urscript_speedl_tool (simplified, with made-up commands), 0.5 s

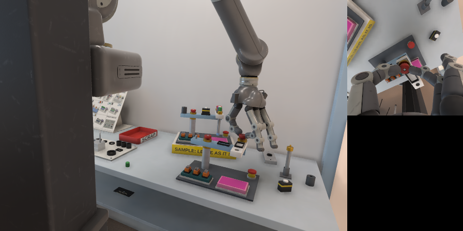R 254 222 725, 1 100 -2, 51 -2 -86, 18, tips 0 -23 157, 30 98 175, 0 19 159, -30 94 176. Base. Camera 385, 1 21 98, 100 -4 0

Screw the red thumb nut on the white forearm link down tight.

speedl(in_tool([-0.005, -0.002, 0.001, 0.00, -0.06, 2.10]), a=5)
rq_move(249)
set_thumb([0.000, 0.000, 0.000])
set_index([0.000, 0.000, 0.000])
set_middle([0.000, 0.000, 0.000])
set_ring([0.000, 0.000, 0.000])
set_base([0.000, 0.000, 0.000])
